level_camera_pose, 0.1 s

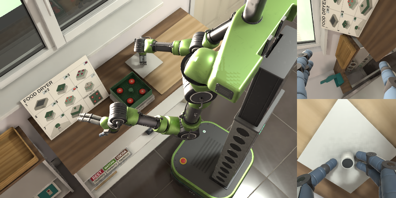R -109 1711 1235, 0 100 0, -3 0 -100, 36, tips 0 -27 145, 12 26 146, -12 26 146. L -332 1443 664, -82 54 20, 49 83 -25, 126, tips 0 75 145, 12 -74 147, -12 -74 147. Camera 1763, -4 87 49, 100 5 0
R473928559500600500497500400036t500500500i500500500m500500500 L417861416418554520549583475126t500500500i500500500m500500500

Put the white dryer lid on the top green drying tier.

R473930559500600500497500400019t500511500i500489500m500488500
